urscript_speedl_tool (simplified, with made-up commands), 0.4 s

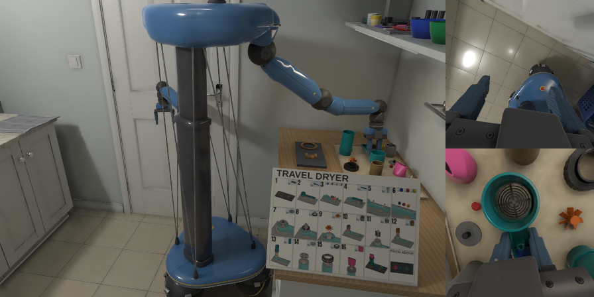R 741 676 1412, -2 97 -23, -100 0 8, 31. L -367 690 1901, 0 100 0, 100 0 9, 94. Base. Camera 1547, 0 42 91, 100 0 0

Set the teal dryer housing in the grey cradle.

right: speedl(in_tool([0.029, 0.042, -0.206, 0.26, -0.03, -0.51]), a=5)
right: rq_move(255)
left: speedl(in_tool([0.000, 0.000, 0.000, 0.00, 0.00, 0.00]), a=5)
left: rq_move(0)
set_base([0.000, 0.000, 0.000])
